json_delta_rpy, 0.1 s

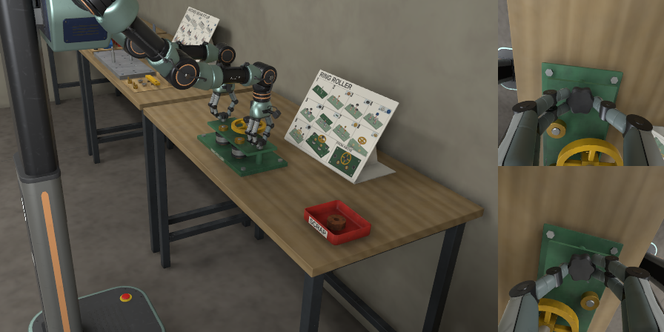R 598 -133 963, 0 0 -100, -95 -32 0, 30, tips 0 -24 145, 12 23 146, -12 23 147. L 594 146 964, 0 0 -100, 100 8 0, 30, tips 0 24 145, 12 -23 146, -12 -23 146. Base. Camera -240 -1551 1687, 44 78 -45, 88 -48 3

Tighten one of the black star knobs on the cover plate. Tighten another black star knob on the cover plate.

{"right": {"grip": 0.12, "thumb": {"thumb_x": 0.0, "thumb_y": -9.2, "thumb_z": 4.3}, "index": {"index_x": 0.0, "index_y": 6.6, "index_z": 2.5}, "middle": {"middle_x": 0.0, "middle_y": 7.1, "middle_z": 2.6}}, "left": {"position": {"x": -0.4, "y": 0.3, "z": 0.0}, "rotation": {"roll": 0.0, "pitch": 0.2, "yaw": -0.2}, "grip": 0.12, "thumb": {"thumb_x": 0.0, "thumb_y": 9.0, "thumb_z": 3.9}, "index": {"index_x": 0.0, "index_y": -7.4, "index_z": 2.9}, "middle": {"middle_x": 0.0, "middle_y": -6.9, "middle_z": 2.5}}}
